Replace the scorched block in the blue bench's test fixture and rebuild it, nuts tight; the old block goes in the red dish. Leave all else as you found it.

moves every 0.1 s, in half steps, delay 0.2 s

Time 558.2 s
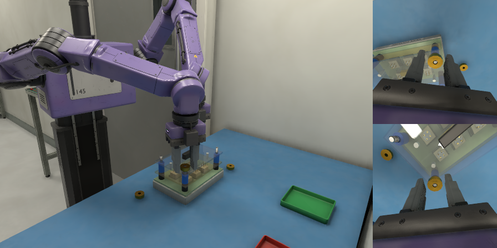C520 R501589403500600500588500548039e421514415 L508589447500600500582500557039e490476506

R500500500500360500500 L500500500500362500500
R500500500500360500500 L500500500500362500500e446500467
R500500500500376500461 L500500500500378500461
R500500500500460500500 L500498500500462500500
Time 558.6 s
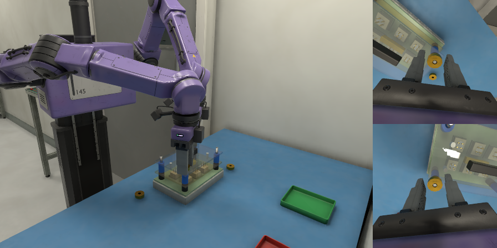C520 R501589402500600500518500598039e420517412 L509589447500600500507500600039e478475498

R500500500500554500500e500496502 L500500500500554500500
R500500500500618500500 L500500500500618500500
R500500500500638500500 L500500500500638500500
R500500500500640500500 L500500500500640500500
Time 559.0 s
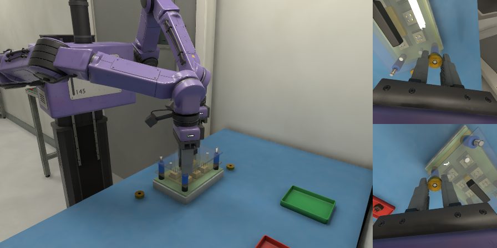C520 R501589403500600500484500599026e419518411 L509589447500600500474500596026e475475496

R500500500500640500500e505482516 L500500500500640500500e567510542
R500500500500640500500 L500500500500640500500
R500500500500640500500 L500500500500640502500
R500500500500640500500e507486516 L500500500500638502500
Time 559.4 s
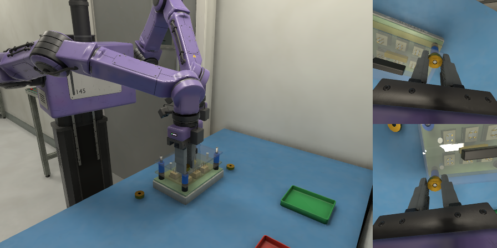C520 R501589402500600500566500575026e420515414 L509589447501600500558499581026e486475503

R500500500500640500500 L500500500500638502500
R500500500500640500500 L498500500500638500500
R500500500500622500512 L500500500500622500513
R500500500500540500500 L500500500500540500500
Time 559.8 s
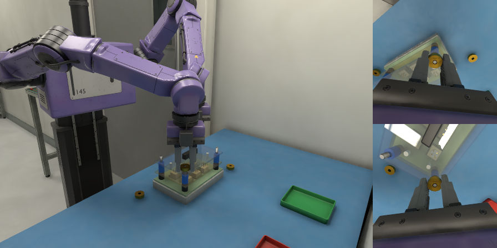C520 R501589402500600500600500494026e422512417 L509589447500600500600500505026e498479510

R500500500500446500500e497508490 L498500500500446502500e483488489
R498500500500382500500 L496498498500382500500
R498498498500364500500 L498498498500362500500
R498500500498360500500e493518478 L500498500500360500500
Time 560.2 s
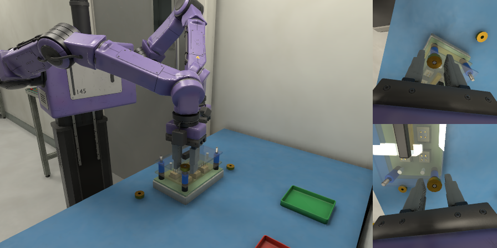C520 R502589403500600500592500462038e422511419 L509589447500600500596500471039e502482512

R500500500498360500500 L502500502500360500500
R502500500500360500500 L500500500500360500500
R500500500500360500500 L500500500500360500500e442488464
R498500500500360500500 L500500500500362500500
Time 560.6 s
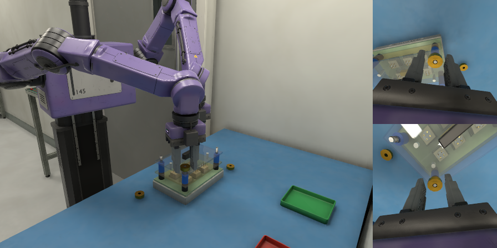C520 R501589403500600500588500548038e421514415 L509589447500600500582500557039e490476505

R498500500500362500500 L500498500500362500500
R500500500500362500500e495522486 L500500500500362500500
R500500500500368500500 L500500500500370500500
R500500500500410500500 L500500500500412500500
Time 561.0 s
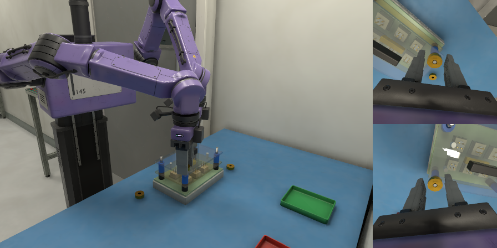C520 R501589402500600500518500598038e420517412 L509589447500600500507500600039e479475498

R500498500500458500500 L500498498500458498500
hold
hold
hold
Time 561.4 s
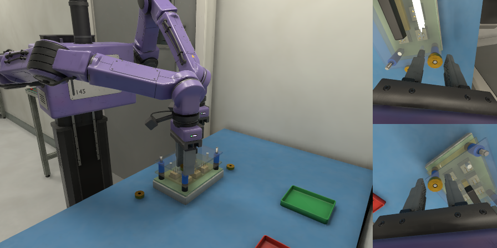C520 R501589402500600500457500590038e419519411 L509589447500600501448500585039e471475494

R500502500500550500461 L498500500500550500461
R500502500500600500500e504490506 L498500502500600502500
R500500500498632500500 L500500500500634502500
R500500500500638500500 L500500500500640502500
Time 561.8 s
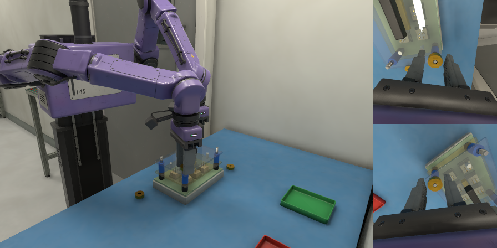C520 R501589402500600501464499593027e419519411 L508589447500600501454500589026e472475494

R500500500500640500500e505482514 L500500500500640500500e567506542
R500500500500640500500 L500500500500638502500
R500500500500640500500 L500500500500638502500
R500500500500640500500 L500500500500638502500
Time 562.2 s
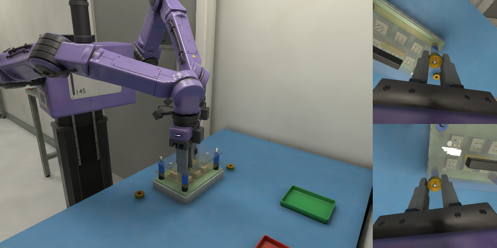C520 R501589403500600500548500588027e420516413 L508589447501600500539499592025e483475501

R500500500500640500500e509486517 L500500498500640502500
R500500500500640500500 L500500498500640502500
R500500500500640500500 L500500498500638502500
R500500500500622500512 L500500498500622502514
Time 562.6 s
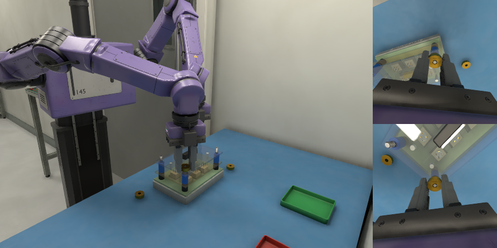C520 R501589403500600500599500517027e421512417 L509589447501600500596499527025e495478508

R500500500500540500500 L498500498500540502500e521514511
R500500498500446500500 L498502500500446502500
R498500498500382500500e491516477 L498500500500382500500
R498498498500362500500 L498500500500362500500
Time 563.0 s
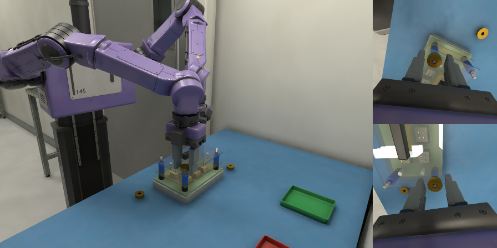C520 R502589403500600500586500449039e423510420 L509589447500600500591500458039e504483514

R498498500500360500500 L498498500500360500500
R500500500500362500500 L500500500500360500500e440478462
R502500502500360500500 L502500500500360500500
R500500500500360500500e493522480 L500500500500360500500
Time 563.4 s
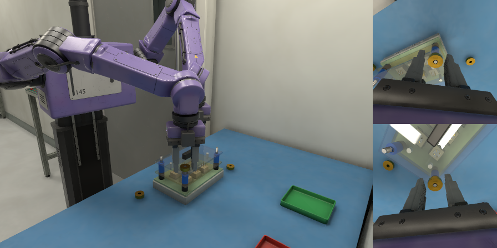C520 R501589402500600500596500527039e421513416 L508589447500600500593500537039e493478507

R500500500500360500500 L500498500500362500500
R498500500500362500500 L498498500500362500500
R500500500498362500500 L500500500500362500500
R500500500500378500461e495520488 L500500500500378500461
